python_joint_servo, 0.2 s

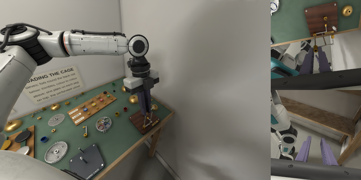R joints -12 59 -43 95 -44 41 -124, 243 -161 702, 13 88 -46, 99 -14 0, 30. L joints 108 35 -100 101 118 -79 -60, 412 82 1026, -14 -22 -97, 84 -55 0, 14. Torso joints 381. Base. Camera 150 31 1361, 72 28 -64, 36 -93 0
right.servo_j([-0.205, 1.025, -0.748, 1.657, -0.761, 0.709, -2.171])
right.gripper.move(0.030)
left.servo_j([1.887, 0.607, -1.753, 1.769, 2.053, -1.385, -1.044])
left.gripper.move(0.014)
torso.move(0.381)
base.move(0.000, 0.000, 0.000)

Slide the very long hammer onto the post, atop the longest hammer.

right.servo_j([-0.203, 1.024, -0.749, 1.655, -0.762, 0.710, -2.169])
left.servo_j([1.874, 0.606, -1.785, 1.778, 2.036, -1.348, -1.050])
left.gripper.move(0.000)
